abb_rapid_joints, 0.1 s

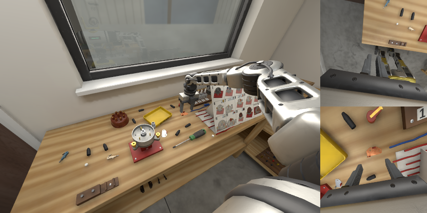R joints 94 51 -120 60 -74 68 14, 521 -432 62, -1 0 -100, -13 -99 0, 65. L joints 129 74 -106 123 -69 102 45, 330 300 290, 0 -1 -100, -9 -100 1, 14. Torso joints 479. Base. Head -27 38. Camera 117 -39 505, 71 -35 -61, -45 -89 0
T_ROB_R: MoveAbsJ [93.5,50.5,-120.1,60.5,-73.8,68.0,13.6], vmax, fine, tool0;
T_ROB_R: g_MoveTo 64.8;
T_ROB_L: MoveAbsJ [128.9,73.8,-106.3,122.7,-69.5,101.6,44.6], vmax, fine, tool0;
T_ROB_L: g_MoveTo 13.7;
Set_torso [479.1];
Set_base [0.0,0.0,0.0];
Set_head [-26.6,37.9];

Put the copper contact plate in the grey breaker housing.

T_ROB_R: MoveAbsJ [90.8,48.0,-119.3,54.5,-72.2,67.5,14.7], vmax, fine, tool0;
